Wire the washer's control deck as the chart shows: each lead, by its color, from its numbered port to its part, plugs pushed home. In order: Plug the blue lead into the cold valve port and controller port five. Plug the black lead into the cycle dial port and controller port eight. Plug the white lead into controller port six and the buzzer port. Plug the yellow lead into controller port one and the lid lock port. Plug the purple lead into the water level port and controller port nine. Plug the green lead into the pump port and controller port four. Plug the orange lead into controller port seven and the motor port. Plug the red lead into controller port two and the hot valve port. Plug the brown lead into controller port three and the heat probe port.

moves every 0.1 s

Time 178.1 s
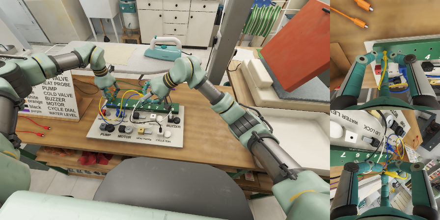C551 R475610350430571508430429508013t500486632i512506632m487507632e566596305 L426631376501600501595499531007t500512646i509493646m491493645e394556314

hold
hold
hold
L500506498t500475484i472518476m528518477
L500505498t500482489i479514484m520513485
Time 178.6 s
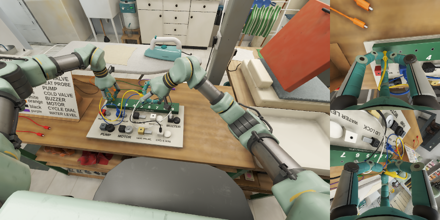C551 R475610351430571508430429508013t500486632i512506632m487507632e566596305 L426632376501600502595499531007t500512646i508493645m491493645e394557314

L500504498t500497497i496504496m504504496
L500502498t500508501i509497501m492497501
Ri491497494m508498496 Lt500510501i510496501m491496502
L501499498t500510501i511495502m491496502
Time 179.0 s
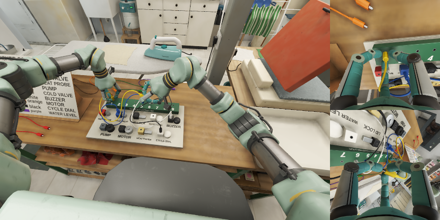C551 R475610350430571508430430508013t500486632i512506632m487507632e567596304 L426633375500600501595499531022t500520647i516491646m484490646e394557313

Lt500504500i505498501m495498501
L501494498m499500500
L501489498t500499500i499500500
L501482499t500502500i502498500m498498500
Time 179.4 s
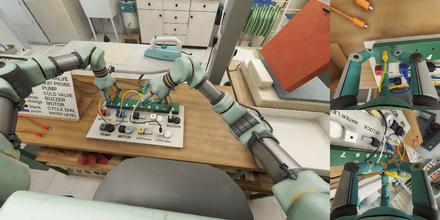C551 R475610350430571508430429508013t500486632i512506632m487507632e567596304 L426631375500600501595499531028t500522646i519489647m481489647e394556313

L501470499
L502460498
L506451494499502496500
R501498498 L513447489499505491500
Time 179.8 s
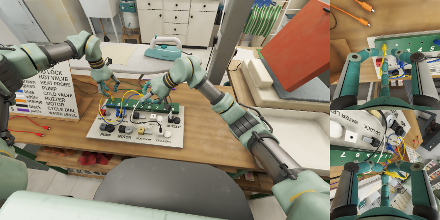C551 R475610350430571508430429508013t500486632i512506632m487507632e567596304 L427618374502600500595498530033t500525647i521487647m479487647e393550312

L525449480499510482500
L537453471499514474500
L546459464500518467500
L551463461501519463500
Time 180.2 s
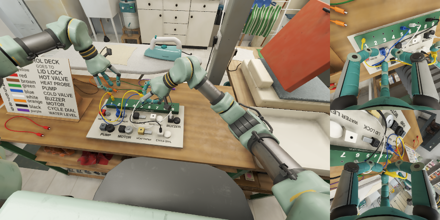C551 R475610350430571508430429508013t500486632i512506632m487507632e567596304 L440603366531595498594469514034t500525647i522487647m479487647e386547307

L551466461503519462500
L549469463505517464500
L540475469505514470500
Rt500502499i492498495m508497495 L530482477504510478500
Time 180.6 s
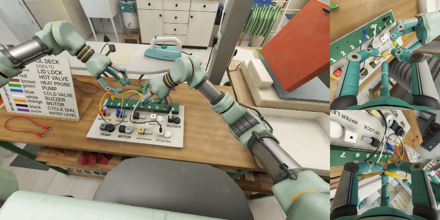C551 R475610350430571508430429508013t500486632i512506632m487507632e567596305 L456593354564577493576436495034t500525647i522487647m479487647e379553301

L518489487502505486500
L509494493501502493500
hold
hold
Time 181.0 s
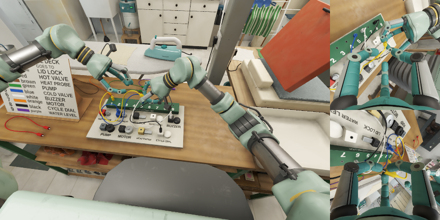C551 R475610350430571508430430508013t500486632i512506632m487507632e567596304 L459591352570571492570429492034t500525647i522487647m479487647e378556299

L501499499
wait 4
L502499498
hold
hold
hold
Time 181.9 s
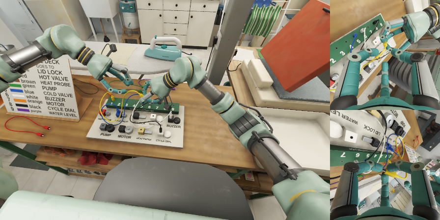C551 R475610350430571508430430508013t500486632i512506632m487507632e567596304 L460591352570571492570429492034t500525647i522487647m479487647e378556299

L507497498501500501500
L515496497
L526496495502499502500
L533500494502498503500
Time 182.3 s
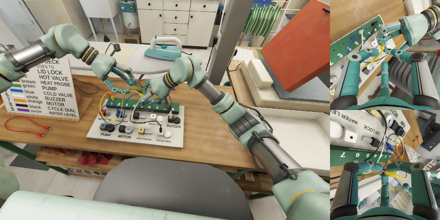C551 R475610350430571508430430508013t500486632i512506632m487507632e567596304 L465591351569572493571430492034t500525647i522487647m479487647e379556301

L531507494
L523515496t500497500i498502500m502502500
L509521498t500495499i494504498m506504498
L499523499t500498500i498502500m502502500
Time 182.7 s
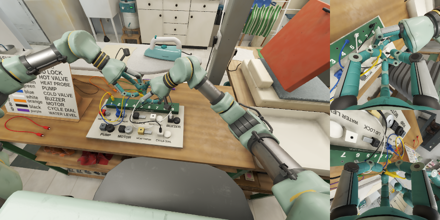C551 R475610350430571508430429508013t500486632i512506632m487507632e567596304 L471596350568573494573432492026t500521646i518490646m482490646e382558303

L496521499t500495498i493504497m506504497
L499518499t500497501i498501501m502501501
L504513498t500497501i497501501m503501501
Rm508496494 L507509498t500497501i498501501
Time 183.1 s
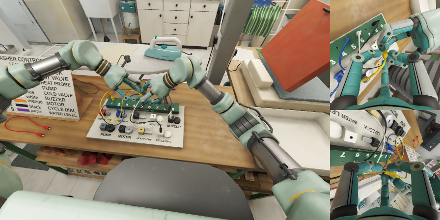C551 R475610350430571508430430508013t500485632i512506632m487507632e567596305 L471602351568573494572432492019t500518647i515491647m485491646e382561303

L507505498t500495500i496502500m504502500
Lt500495500i496502500m504503500
Lt500495500i496502500m504503500
Lt500501500i496503500m504503500
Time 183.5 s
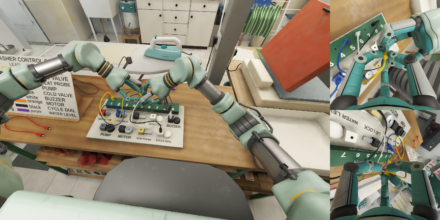C551 R475610350430571508430430508013t500485632i512506632m487506632e567596304 L472603350568573494573432492011t500514647i512492647m489492647e382562303

Li500501500m505504500
Lt500498499i499501499m501502499
Lt500486494i487508492m511508492
Lt500477488i475514483m522514483
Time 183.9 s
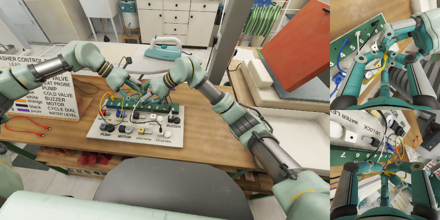C551 R475610350430571508430429508012t500485632i512506631m487506632e567596304 L472603350568573494573432492008t500513647i510493646m491494646e382562303

Lt500478488i475515482m523515483
Lt500480489i478514484m521514485
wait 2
Rt500502499i496499498m504499498
Rt500501500i499500500m501500500
Rt500498500i501501500m499501500
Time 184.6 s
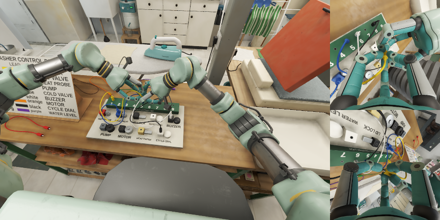C551 R475610350430571508430429508014t500485632i513506632m486507632e567596304 L472603350568573494573432492007t500513647i510493646m491494646e382562303

Rt500497500i502501500m498501500
Rt500496499i503502499m497502499
Rt500492500i507505500m493504500
Ri508505500m494504500
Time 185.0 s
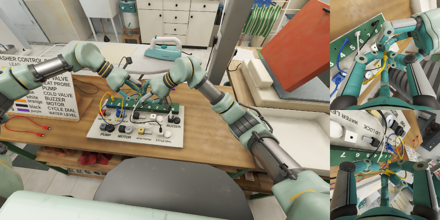C551 R475610350430571508430429508026t500478632i518509632m481510632e567596304 L472603350568573494573432492007t500513647i510493646m491494646e382562303

Ri505504501
Rm498502501
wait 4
Li479515484
R504498498
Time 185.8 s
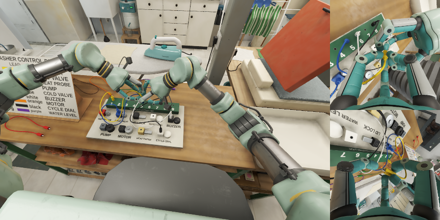C551 R475610350430571508430429508033t500475632i521512632m479512633e567596304 L472603350568573494573432492007t500513647i510493646m491494646e382562303

R509498498
R520496497 L501499499501500501500
R532494495
R547490494501499500500 L499500498501500506500
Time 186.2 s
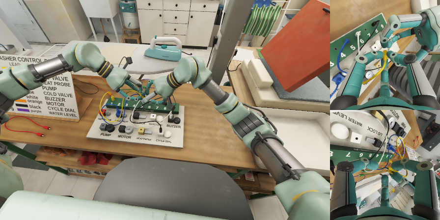C551 R480609349430571508430430508033t500475632i521512632m479512633e571596304 L472603350568573495573432491007t500513647i510494646m491494646e383562303

R559487493502497499500 L496501498501500513500
R570485493505493496500 L492503498502501523500
R577485493509488492500 L489505498503501533500
R581487494513483488500 L486507498504501540500
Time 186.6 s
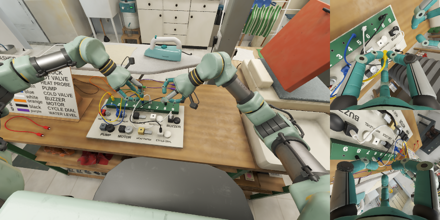C551 R502605348432573508427432500033t500475632i521512632m479512633e589592300 L469605350551586495586449490007t500513647i510494646m491494646e386556307

R582490495516479486500 L484509499504500543500t500479488i478516483m521515483
R582491496517477485500 L485512499504500538500t500477486i475518480m524517480
R583492497516475484500 L488517499503500530500t500475484i472519476m527518477
R583492497515474484500 L492523498502500520500t500473483i471519475m528519476
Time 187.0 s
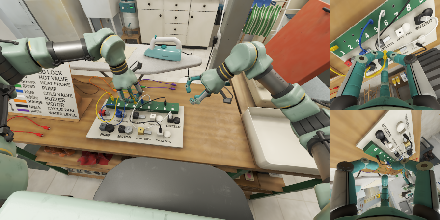C551 R529603347443582507420448469033t500475632i521512632m479512633e607580294 L462610350509600499599491488007t500513647i510494646m492494646e396545315

R582492497514473484500 L495528498t500478487i477516482m522516483
R581492496513473484500 L497527499t500480489i479515485m519514486
R581493496512472484500 L499522499i479515484m519514485
R581493496511471484500 L500514499
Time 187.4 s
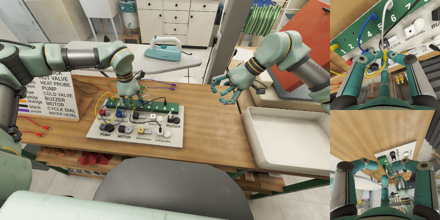C551 R557601346457590505427469438033t500475632i521512632m479512633e620566286 L461619350500600500599500488007t500513647i510494646m491494646e400548317

R582493497510471484500
R583492497508471484500 L500502498
R582493497507470484500
R581493496506470484500
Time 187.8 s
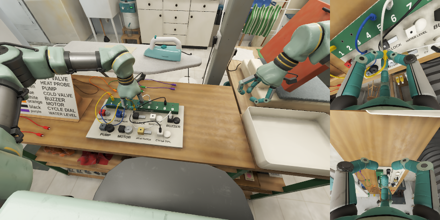C551 R586599345473596503449488415033t500475632i521512632m479512633e627555279 L461621350500600500599500488007t500513647i510494646m491494646e400549317

R581493496505469485500 L499499499
R581493496504469485500
R580493497503469485500
R572497497502472487500
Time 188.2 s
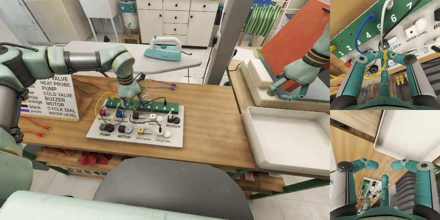C551 R614597344489599501481499402033t500475632i521512632m479512633e630547274 L461621350500600500599500488007t500513647i510494646m491494646e400549317

R559502497500477489500
R541508497500484492500
R522510498500491495500
R509509499500496497500
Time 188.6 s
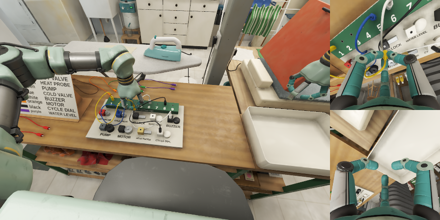C551 R631599344498600500502500400033t500475632i521512632m479512633e630545273 L461621350500600500599500488007t500513647i510494646m491494646e399549317

hold
R499501499
hold
hold
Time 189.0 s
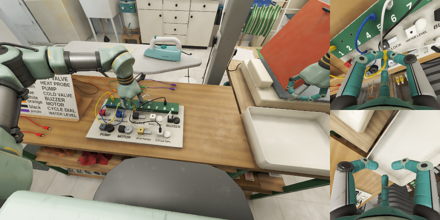C551 R632601344500600500504500400033t500475632i521512632m479512633e630546273 L461621350500600500599500488007t500513647i510494646m491494646e400549317

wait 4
Lt501480488i480516484m519515485
R497498499 L497499499
hold
hold
hold
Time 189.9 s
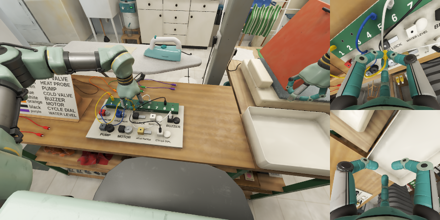C551 R631601344500600500504500400033t500475632i521512632m479512633e630546273 L460621350500600500599500488007t500513647i510494646m491494646e399549317

hold
L499502499
L499505499
L499511499
L498515499
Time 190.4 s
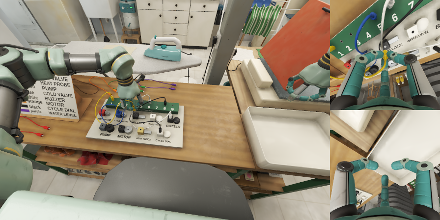C551 R631601344500600500504500400033t500475632i521512632m479512633e630546273 L460623350500600500599500488007t500513647i510494646m491494646e399550317

L498515499
L497513500
L495507501t500480489i477513484m521513484
L492503503
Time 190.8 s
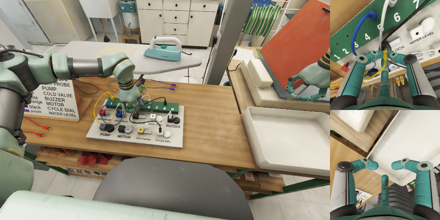C551 R631601344500600500504500400033t500475632i521512632m479512633e630546273 L460628351500600500599500488007t500513647i510494646m491494646e399553317

L492499503
L494497502
L500495499
L504495496
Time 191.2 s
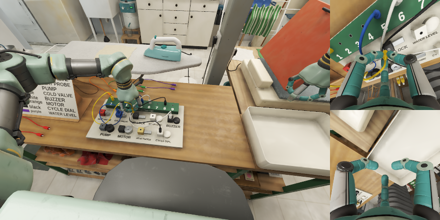C551 R631601344500600500504500400033t500475632i521512632m479512633e630546273 L458628352500600500599500488007t500513647i510494646m491494646e398553317

L506499495
L506503496
L503508497
L501511498
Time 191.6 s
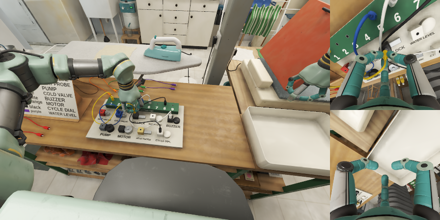C551 R631601344500600500504500400033t500475632i521512632m479512633e630546273 L460628351500600500599500488007t500513647i510494646m491494646e399553317

L499512498
L499512498t500479488i476514483m523514483
L498512499t500477486i474516479m525516480
L498512499t500475484i471517476m527517477
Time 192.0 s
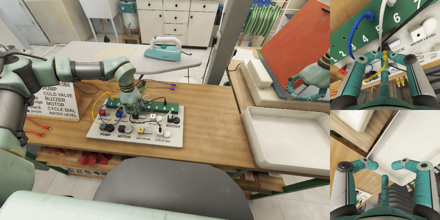C551 R631601344500600500504500400033t500475632i521512632m479512633e630546274 L460631351500600501599500488007t500512646i510493646m492494646e400555318

Lt500474483i470518475m528518475
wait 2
L498506499t500477486i473517479m526517479
L498505499t500489493i486509490m513509490
L498503499t500504499i503500499m496500499
L498502499t500509501i509496501m490496501
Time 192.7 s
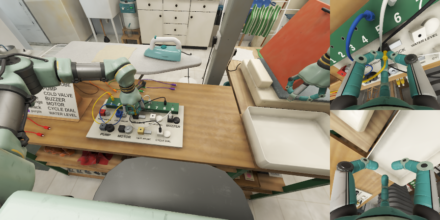C551 R631601344500600500504500400033t500475632i521512632m479512633e630546274 L460632351500600500599500488009t500513645i510493645m491493645e400555318

Lt500510501i510495501m489495502
Lt500507501i508496502
L499495498t500502500i503499501m497499501
L499492498t500499500
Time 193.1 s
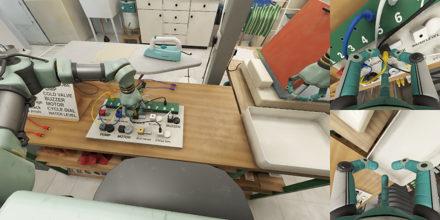C551 R631601344500600500504500400033t500475632i521512632m479512633e630546273 L460632350500600500599500488029t500523646i519489647m481489647e400556317

L499484499
L499474499t500503500i502499500m498498500
L499459500
L499447499
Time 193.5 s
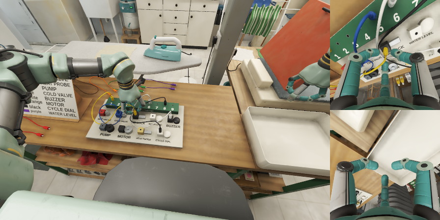C551 R631601344500600500504500400033t500475632i521512632m479512633e630546273 L460625350500600500599500488031t500524646i520488647m479488647e399551317

L499436499
L499432498
L500441498
L500455499
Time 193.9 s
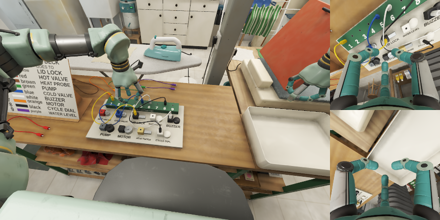C551 R631601344500600500504500400033t500475632i521512632m479512633e630546273 L460604350500600501599500488033t500525647i521488647m479487647e398539316

L500475499
L499488499
hold
hold
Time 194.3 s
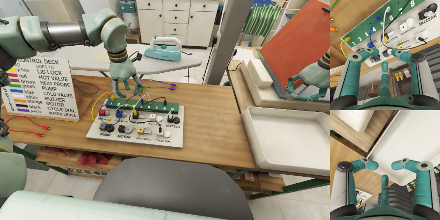C551 R631601344500600500504500400033t500475632i521512632m479512633e630546273 L460598350500600500599500488033t500525647i521488647m479487647e399535315

hold
B500500502
L499499499 B500501511
B501502524
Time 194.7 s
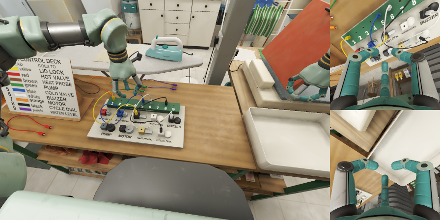C551 R631601344499600500504500400033t500475632i521512632m479512633e630546272 L460598350499600500599501488033t500525647i521488647m479487647e399535316

B501503537
B502504548
B502505559
B502506568
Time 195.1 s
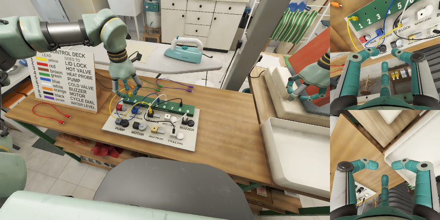C551 R631601344500600500504500400033t500475632i521512632m479512633e632546270 L460598350500600500599500488033t500525647i521488647m479487647e401535317

B502507575
B502507580
B502507583
B502507583
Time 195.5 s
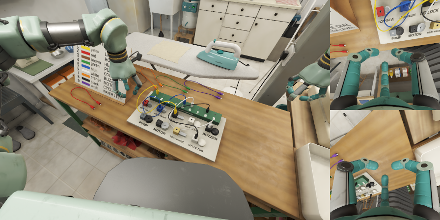C551 R631601344500600500504500400033t500475632i521512632m479512633e632546269 L460598350500600500599500488033t500525647i521488647m479487647e402535318

B502507581
B502507577
B502506570
B502505562
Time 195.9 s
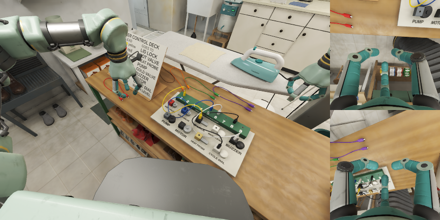C551 R631601344500600500504500400033t500475632i521512632m479512633e632546270 L460598350500600500599500488033t500525647i521488647m479487647e401535317

B501505552
B501504541
B501503528
B501501516
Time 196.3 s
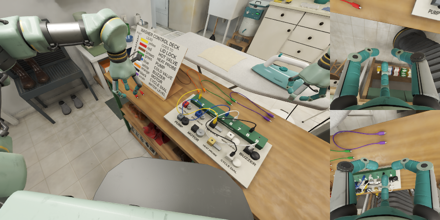C551 R631601344500600500504500400033t500475632i521512632m479512633e631546272 L460598350500600500599500488033t500525647i521488647m479487647e400535316

hold
hold
hold
hold
